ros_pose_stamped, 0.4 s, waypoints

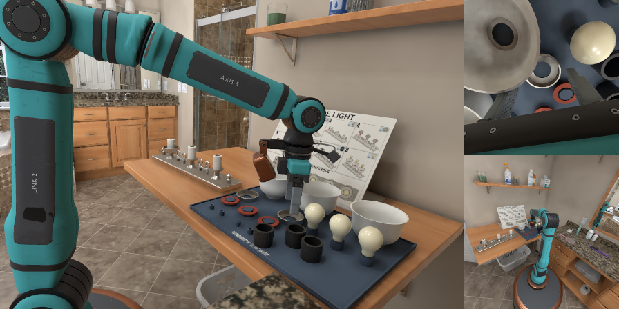R 631 -36 859, -1 0 -100, -32 -95 0, 77. Base. Camera 299 -630 1156, 26 93 -26, 96 -26 5
pose: {position: {x: 0.6311, y: -0.0363, z: 0.8588}, orientation: {x: -0.987, y: 0.162, z: 0.003, w: 0.001}}
gripper: {position: 0.0767}
base: {forward: 0.0000, left: 0.0000, turn_left: 0.000}

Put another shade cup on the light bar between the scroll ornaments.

pose: {position: {x: 0.6306, y: -0.0361, z: 0.8251}, orientation: {x: -0.987, y: 0.161, z: 0.003, w: 0.001}}
